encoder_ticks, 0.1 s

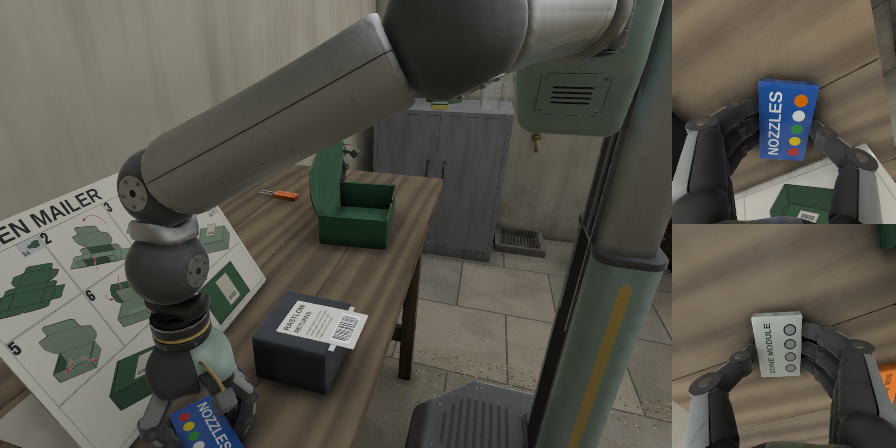R joints 82 34 -104 75 -70 -1 58, 592 -247 17, 0 1 -100, 28 96 1, 47, tips 0 -38 145, 23 27 146, 0 27 146, -23 26 146. L joints 90 73 -121 71 -61 10 -33, 443 624 17, -1 0 -100, 55 83 -1, 53, tips 0 37 145, 23 -34 146, 0 -34 146, -23 -34 146. Torso joints 820. Base. Camera 168 901 460, 31 -85 -43, -94 -34 -1
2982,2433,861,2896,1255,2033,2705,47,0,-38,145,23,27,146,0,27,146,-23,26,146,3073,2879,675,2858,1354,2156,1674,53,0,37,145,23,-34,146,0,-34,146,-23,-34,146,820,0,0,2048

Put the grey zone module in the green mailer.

2983,2436,862,2900,1255,2033,2706,31,0,-28,143,23,23,146,0,21,146,-23,21,146,3077,2882,677,2861,1349,2152,1674,39,0,27,143,23,-29,146,0,-29,146,-23,-28,146,820,0,0,2048
